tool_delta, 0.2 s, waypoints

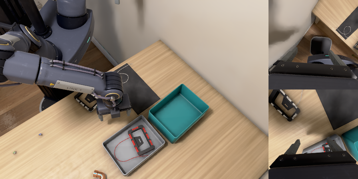R -74 788 338, -3 100 0, 98 3 22, 95. L -52 611 843, 0 100 0, -32 0 -95, 110. Camera 867, 0 87 50, 100 0 0

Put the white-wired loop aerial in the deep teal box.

R544465499499500516500 L500500500500500500500
